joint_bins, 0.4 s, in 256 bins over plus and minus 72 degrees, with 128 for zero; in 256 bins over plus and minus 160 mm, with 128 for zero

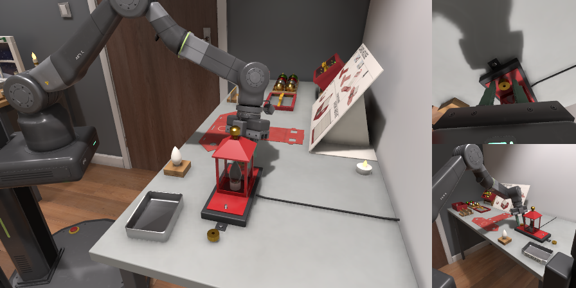R joints 12 62 56 -18 69 -45, 659 -262 44, -16 -26 -95, 66 -75 10, 35. Torso joints 430. Base. Camera 520 -906 451, 9 88 -47, 99 -12 -4

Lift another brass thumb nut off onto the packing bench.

128 129 126 128 130 214 82 128 128 128 128
